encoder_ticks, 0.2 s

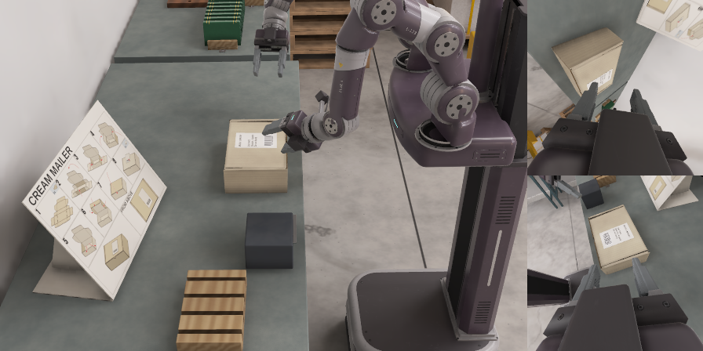R joints 28 35 22 86 -127 -71 39, 475 -220 199, 13 78 -61, 98 -18 -2, 60. L joints 12 17 30 127 -56 -54 121, 450 119 186, 64 -54 -54, 65 0 76, 60. Torso joints 715. Base. Camera 439 1548 1103, 3 -81 -58, -100 -1 -3
2367,2442,2295,3024,600,1240,2497,60,2186,2245,2385,3491,1411,1439,3425,60,715,0,0,2048

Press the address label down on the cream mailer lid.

2375,2447,2291,3016,592,1232,2499,60,2186,2245,2385,3491,1412,1439,3425,60,715,0,0,2048
